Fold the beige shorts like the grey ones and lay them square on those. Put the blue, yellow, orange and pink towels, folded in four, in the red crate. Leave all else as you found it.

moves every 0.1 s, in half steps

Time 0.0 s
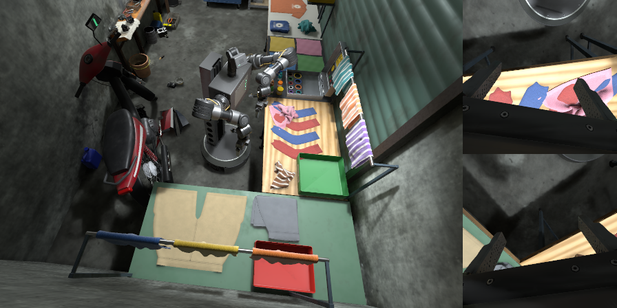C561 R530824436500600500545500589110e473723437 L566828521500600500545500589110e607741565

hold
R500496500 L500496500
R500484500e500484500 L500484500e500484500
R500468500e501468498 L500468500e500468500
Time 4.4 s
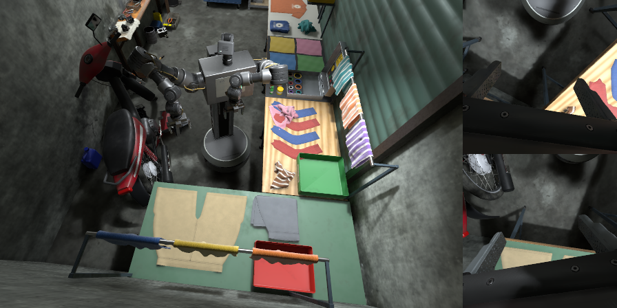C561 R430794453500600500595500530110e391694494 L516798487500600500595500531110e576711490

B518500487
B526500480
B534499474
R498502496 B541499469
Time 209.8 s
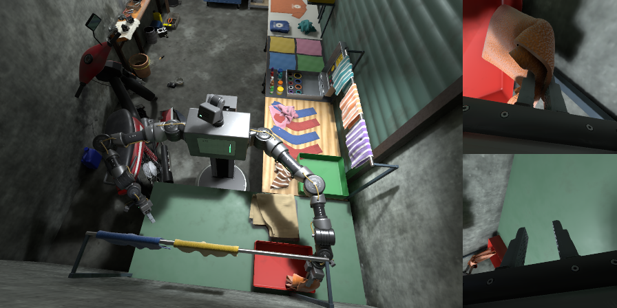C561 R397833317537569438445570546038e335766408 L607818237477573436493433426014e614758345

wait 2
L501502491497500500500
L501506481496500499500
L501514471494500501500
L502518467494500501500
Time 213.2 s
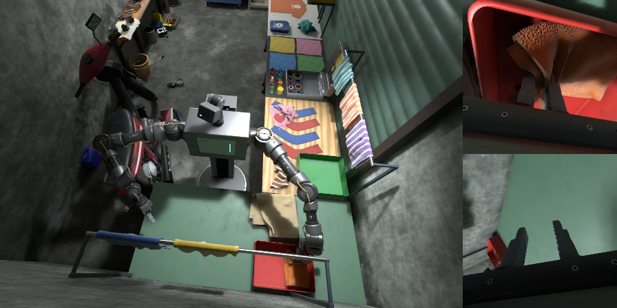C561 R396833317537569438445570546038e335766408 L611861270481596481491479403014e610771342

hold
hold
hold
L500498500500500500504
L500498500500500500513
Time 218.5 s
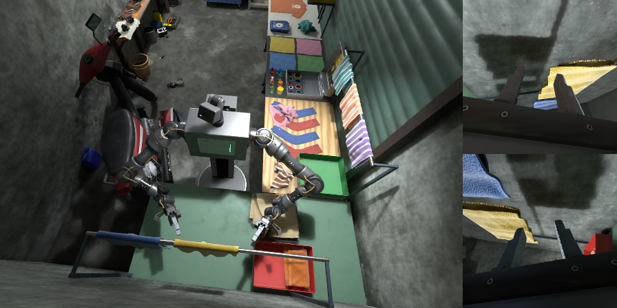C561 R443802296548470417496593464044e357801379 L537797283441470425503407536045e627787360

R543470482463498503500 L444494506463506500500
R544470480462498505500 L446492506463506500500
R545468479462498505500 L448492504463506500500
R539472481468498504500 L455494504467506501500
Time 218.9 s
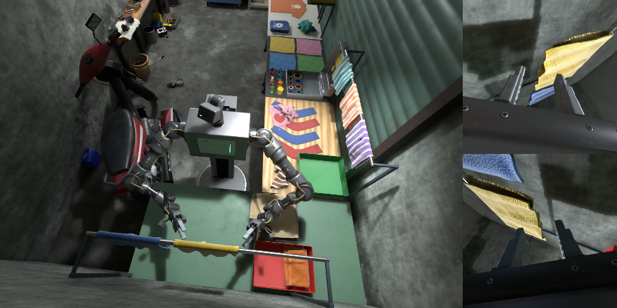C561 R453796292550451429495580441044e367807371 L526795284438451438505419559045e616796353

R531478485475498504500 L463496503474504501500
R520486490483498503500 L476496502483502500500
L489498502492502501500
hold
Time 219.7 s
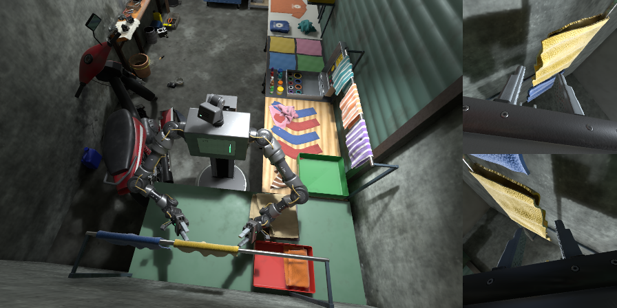C561 R456794290551445435494574433044e373809367 L522795284437445445506426567045e609801350

R512468467e517480473 L483470465496500499493
R515462459494500501500e522476466 L479464457494500501500
R515464459494500501495 L482466457494500501493
R514466468 L483466465e476484478
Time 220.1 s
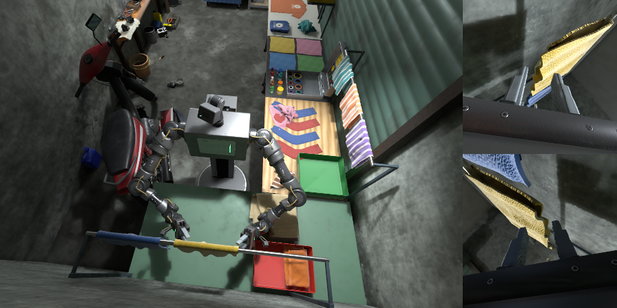C561 R459786282552442437494571430036e377806362 L518788275438442447507429570037e605799345

R510466475497500500500 L486468475497500500500e483482483
R505470486 L491470486e491484489
R504476495 L496476495e502484494
R501476498 L498476499
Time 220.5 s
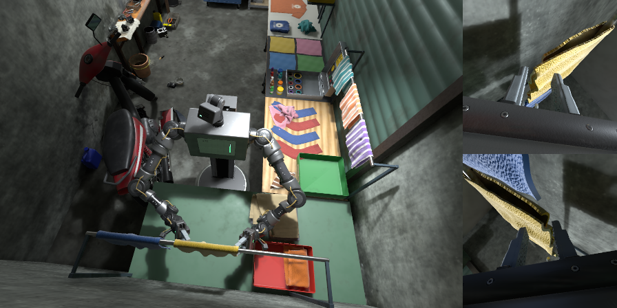C561 R460780279552442438494570429036e379802359 L516782273438442448507429570037e603795342

R501478498 L498478499
R501476498 L498476499
R504478498 L497478498
R505480496 L495482496
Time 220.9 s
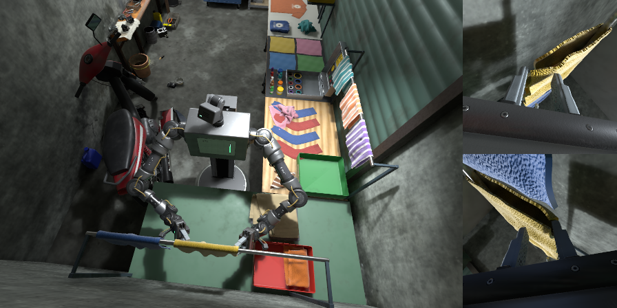C561 R461776278552442438494570429036e378800358 L516777272438442448507429570037e603793342

R506484495 L494484495
R505486494 L494484495
R505486494 L494486495
hold
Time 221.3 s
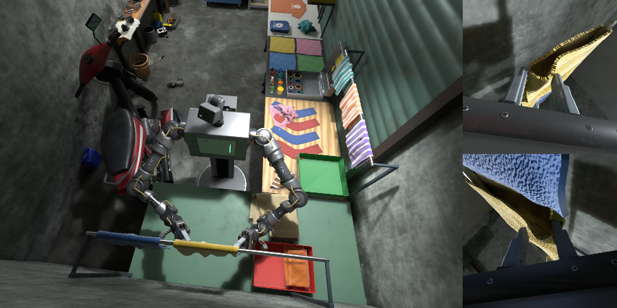C561 R462773277552442438494570429036e379798357 L514775271438442448507429570037e603791341

L497498500
hold
hold
hold
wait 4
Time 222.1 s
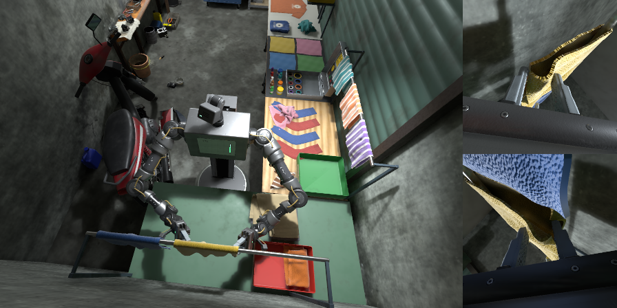C561 R462773277552442437494570429036e379798357 L514775271438442448507429570037e603791341

R500498503500500500492 L502498501500500500492
R502496504500500500490 L500496503500500500490
R501494506500500500490 L501494506500500500490
R499496504500500500490 L501496506500500500490
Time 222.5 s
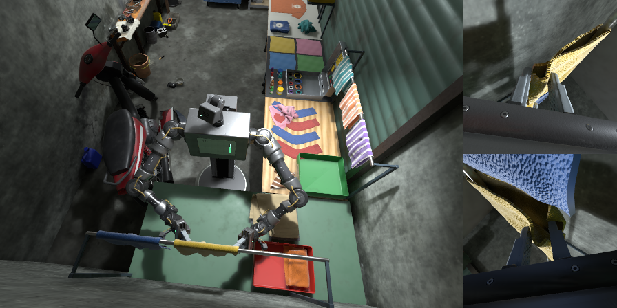C561 R462772278552442437494570429026e378798357 L514774272438442448507429570027e603791341

R499496504500500500490 L501496506500500500490
R501496506500500500492 L499496504500500500490
R501496506 L501496506500500500491
R499496504500500500493 L501496506500500500492
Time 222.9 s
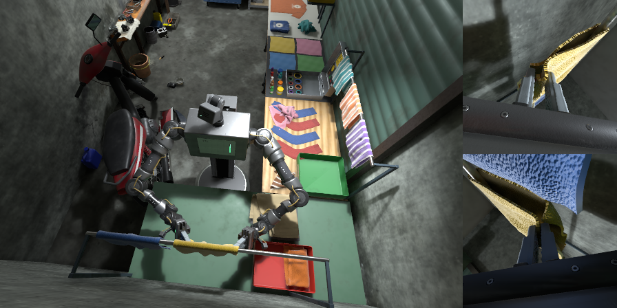C561 R462771279552442437494570429006e378797357 L515773273438442447507429570017e604790341

R499496504 L501494506500500500492
R499496504500500500495 L499494504
R500496503 L500496503500500500495
hold
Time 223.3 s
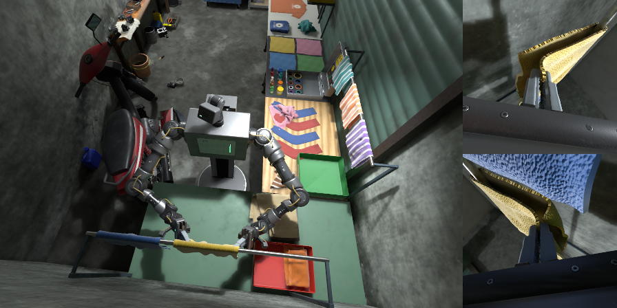C561 R462770279552442437494571429004e377797358 L515772273438442447507429570005e605790342

hold
hold
R501498508 L501496508
R500496517 L501494518
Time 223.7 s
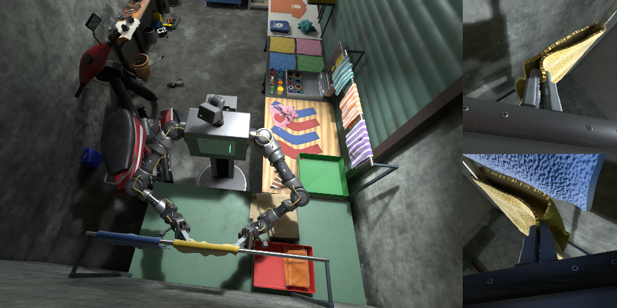C561 R462770280552442437494571429004e377797358 L515772274438442447507429570005e605790342

R500494527503500500500 L503488530503500500500
R501490533 L506484536e525480510
R503488537503500500500 L505482541503500500500
R501490536503500500500e484490508 L506484539503500500500
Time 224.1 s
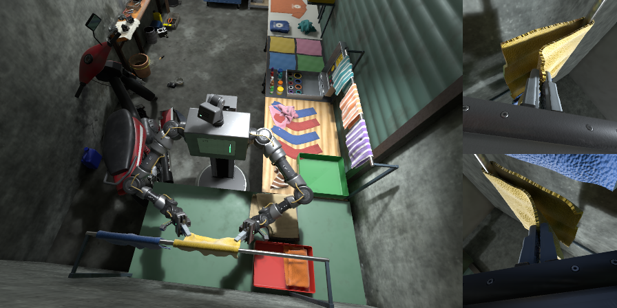C561 R462768287552443436494572431004e374796360 L516769282438443446506428569005e609787344

R502492528503500500500 L504488532
R502492521 L504490522
L501494513
hold
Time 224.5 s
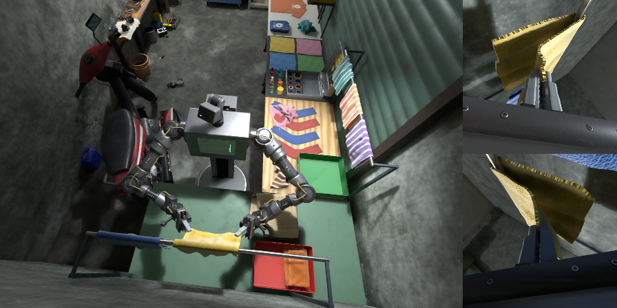C561 R463767291552443436494572431004e372795361 L516767286438444446506427568005e612786346

hold
R499500502
L500500500
hold
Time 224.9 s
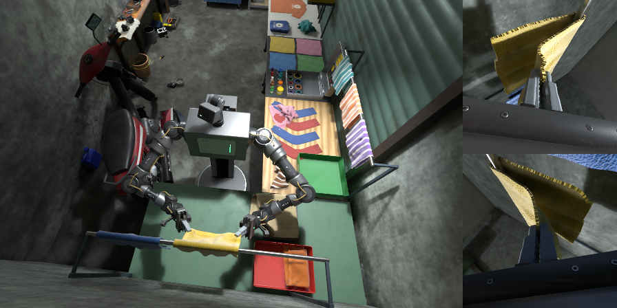C561 R463767291552443436494572431004e372795361 L516767286438444446506427568005e612786346

hold
L500500500503500500500
hold
hold
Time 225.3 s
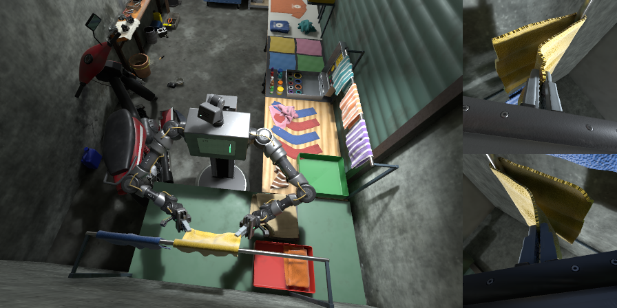C561 R462767291552443436494572431004e372795361 L516767286438444445506427568005e613785346

hold
hold
R501484513503500500500 L501486513
R502466528504502498500 L503468530502498501500
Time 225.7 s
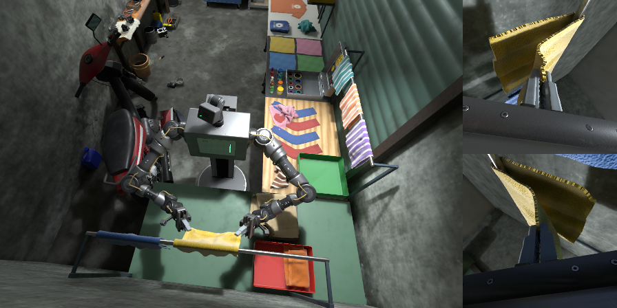C561 R462765292551444435494573432004e372795361 L516766287438444445506426567005e613785346

R504444545504504498500 L506444546503498502500
R506428556502504497500 L506428556505496504500e525464510
R504420555504504495500e493466492 L506418554505496504500
R502418548506504495500 L506418546506496502500
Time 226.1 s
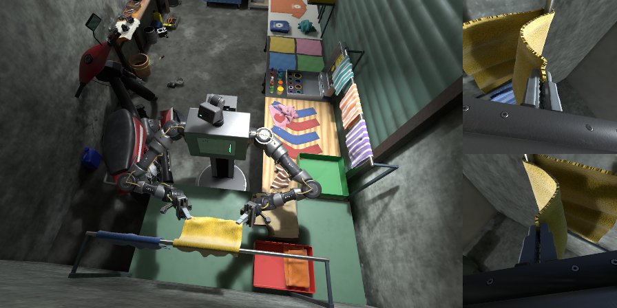C561 R463751303548445432494575435004e369790361 L518751298441445441506424565005e617778348

R502414538505502496500 L505416538506498502500
R504412535505502496500 L504412535506498502500
R502410531507502498500e503436482 L505410531506498502500e511434505
R500406530507502498500e501420481 L504404528507498500500
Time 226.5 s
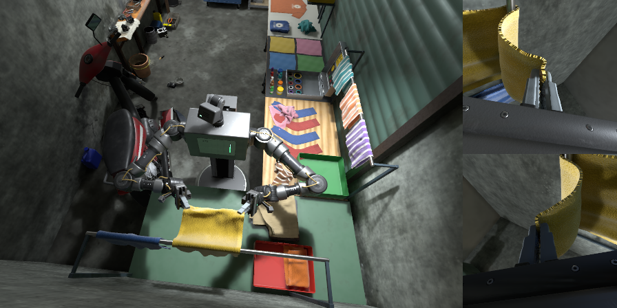C561 R464735309546446429495578438004e370780358 L519735304442447438506422562005e621767350

R500404524507502498500 L502406524507498500500
R500402520507502498500 L503402520509498501500
R501402513508502499500 L503404512509498501500
R501404508508502499500e479342539 L501402508507498500500
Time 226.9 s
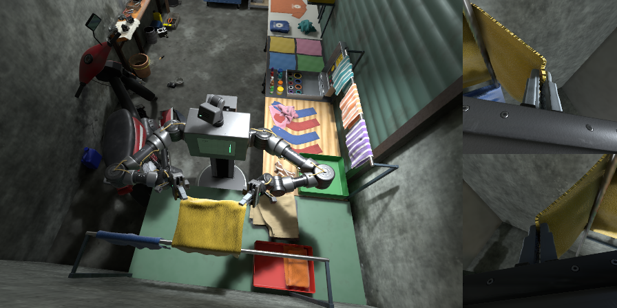C561 R464713313544449426495581442004e368758358 L519713308444450434506418557005e623749354

R499404504507500500500e475324568 L499404504506500499500
R499404504507500500500e481324587 L500402503507500498500
R496406502507500500500e492340596 L503404502508500499500
R497404500507500500500e506360594 L504402501508498499500
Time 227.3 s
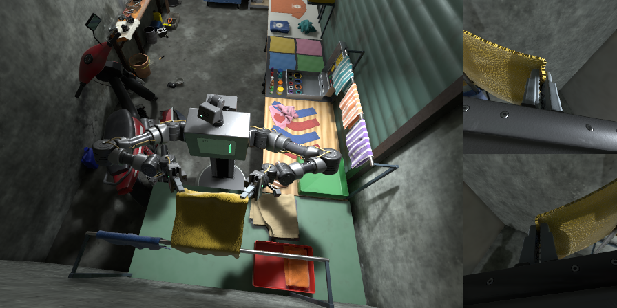C561 R464695314543451424496583444004e365725372 L519695308443452433505417555005e625728365

R497406498510500500500e514386582 L503406500508500499500
R498406496e522410568 L500406497
R498406496507502500500 L500404497506500499500e479434539
R498406496507500500500 L500404497506500499500e476438537
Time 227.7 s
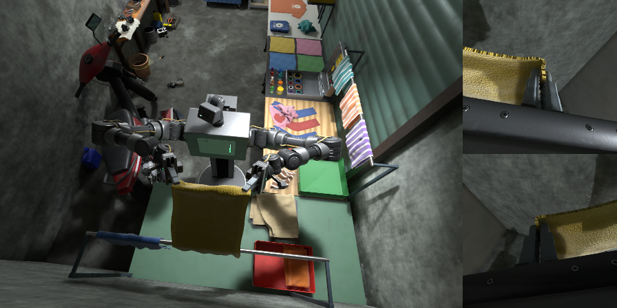C561 R464675314543454422496585448004e369706386 L520675308443455431505414552005e622714374

R498406499507498500500 L500404500506500499500
R498404499506498502500 L500404500506502499500
R500404500 L500404500504502498500
R500406500504498501500e529466521 L500404500
